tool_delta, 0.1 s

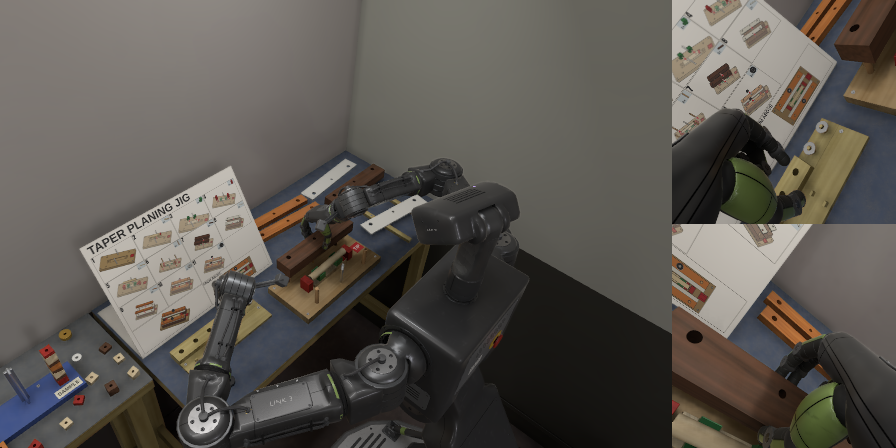R 21 1081 1079, 1 100 0, -75 1 66, 47, tips 15 14 125, 24 76 125, 6 76 125, -10 43 56, -22 41 51. L -163 1066 819, 0 100 1, 33 1 -95, 17, tips 15 -25 124, 15 -68 125, 6 -44 75, -10 -40 66, -22 -39 60. Base. Camera 1204, 5 68 73, 100 -7 0

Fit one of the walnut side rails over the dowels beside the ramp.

R500500504500500500485t503535491i498483496m499484495r500500500l500500500 L500500500t500500500i500499500m500500500r500500500l500500500 B500500500
